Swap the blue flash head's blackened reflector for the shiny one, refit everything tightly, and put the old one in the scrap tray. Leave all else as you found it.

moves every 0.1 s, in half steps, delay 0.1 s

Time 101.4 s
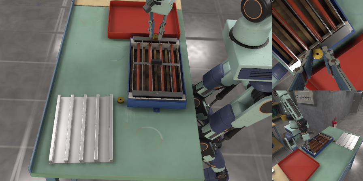C549 R531715521500600500405500531026e586577522

R498498499499378502500
R498498499499382502500
R498498499499382502500
R500498500499378502500
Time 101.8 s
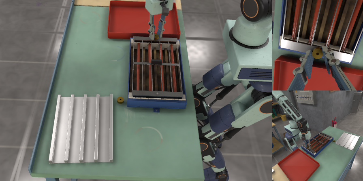C549 R531715521501600500417501445026e589580531

R500498500499378502500
R500496500499382502500
R500496500499392502500
R499496502499430502500
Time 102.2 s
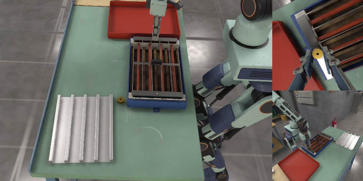C549 R531715521500600500492501400026e591585541

R499496502499474502512
R499496502500496500500
hold
R501502498
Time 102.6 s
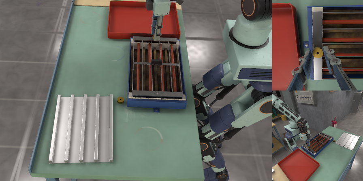C549 R531715521500600501524501403038e593587545

R501502498
hold
hold
R500500500500550500500
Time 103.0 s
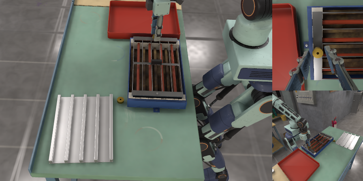C549 R531715521500600500523500403038e593587545

R500500500498600499500
R501500498498616499500
R500500500500618500500
R500500500500618500500
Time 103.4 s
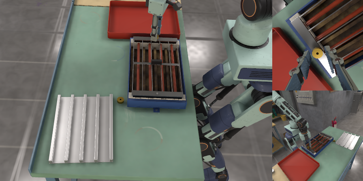C549 R531715521500600500446500416038e590582535

R500500500500620500500e488482459
R500500500501622498500
R500500500501618498500
R498500499500618500500
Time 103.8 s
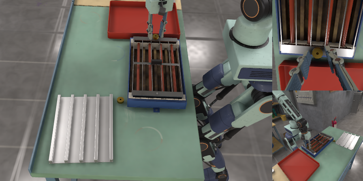C549 R531715521500600500401500489038e587578526

R500500500500620500500
R500500500500622500500
R501500498498620499500
R500500500498620499500
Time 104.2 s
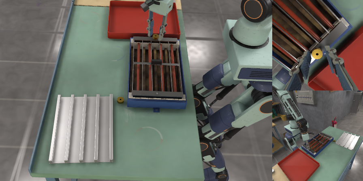C549 R531715521500600500429500571038e585576518

R500500500500620500500
R500500500501618498500
R502500501501622498500e493498477
R500500500500618500500
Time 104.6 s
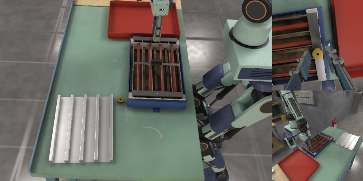C549 R531715521500600500512500599038e583575512

R500500500500618500500
R500500500500618500500
R500500500500620500500
R500500500500620500500
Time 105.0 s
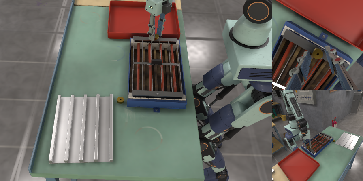C549 R531715521500600500585500553038e581574507

R500500500500618500500
R500500500500620500500
R500500500500620500500
R500500500500620500500
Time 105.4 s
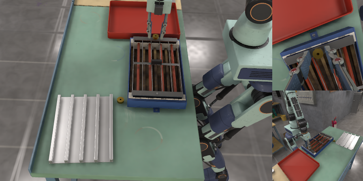C549 R531715521500600500595500468038e580574501

R500500500500612500476
R500500500500570500500
R500500500500524500500
hold
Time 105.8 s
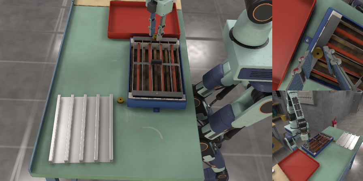C549 R531715521500600500564500424025e579575498

R499500502
hold
hold
hold
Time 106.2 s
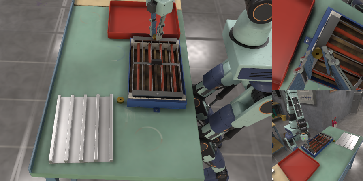C549 R531715521500600500565500424024e579575498

R499500502500450500500e506498518
R499500502500400500500
R499500502500380500500
R499500502500378500500
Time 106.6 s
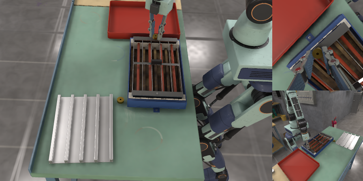C549 R531715521500600500592500461024e579574501

R499500502500380500500
R499500502500380500500
R499500502500378500500
R499500502500378500500
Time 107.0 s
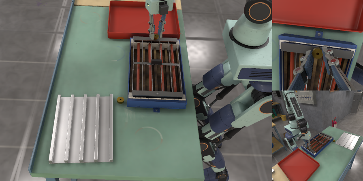C549 R531715521500600500582500557024e581574507

R499500502499380502500
R497500501499382502500e512502531
R497500501500378500500
R497500501500380500500
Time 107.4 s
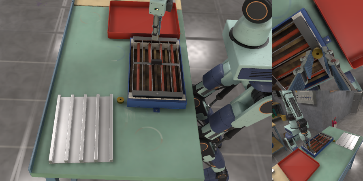C549 R531715521501600500506500600024e583575513

R497500501499380502500
R497500501499380502500
R497498501499380502500
R498498499499380502500e512506538
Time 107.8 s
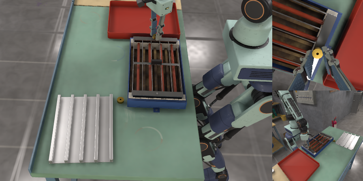C549 R531715521501600500426500567024e585576519

R498498499499380502500
R498498499499380502500
R498498499499380502500
R498498499499380502500
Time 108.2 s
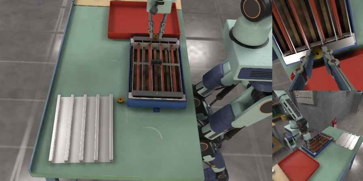C549 R531715521501600500401501485024e587578527

R498498499499378502500
R498498499499378502500
R498498499499380502500e519524552
R498498499499380502500
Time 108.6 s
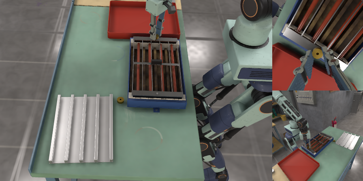C549 R531715521501600501450501413024e590582536

R500498500499378502500
R500498500499388502500e518534558
R499498502497432501500
R499498502497474501514
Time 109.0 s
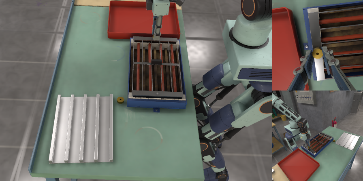C549 R531715521500600500523500403024e593589547

hold
R500498500
hold
hold
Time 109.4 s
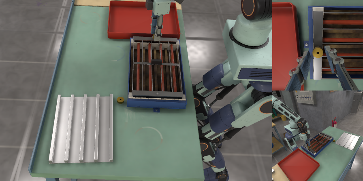C549 R531715521500600500525500403039e593589547

hold
R500500500500550500500
R500500500500600500500
R501500498500618500500
R501500498498618499500
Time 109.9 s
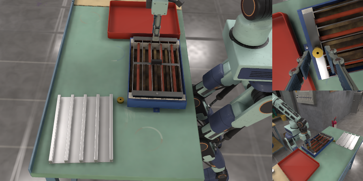C549 R531715521500600500477500403039e592584539

R500500500498618499500
R499500502501618498500
R500500500501620498500e486484458
R500500500500622500500
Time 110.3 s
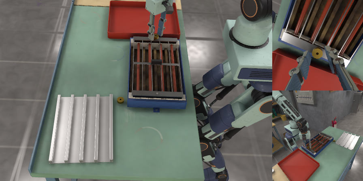C549 R531715521500600500411500455039e589579530

R500500500500622500500
R500500500500618500500
R500500500498620499500
R500500500498622499500
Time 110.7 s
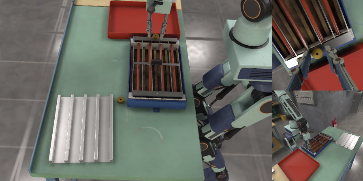C549 R531715521500600500410500543039e586576521

R500500500501618498500
R500500500501618498500
R500500500500620500500
R500500500500620500500
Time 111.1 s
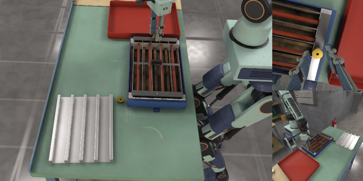C549 R531715521500600500477500597039e584575514

R500500500500620500500e493498481
R500500500500618500500
R502502501498616499500
R501500498498620499500
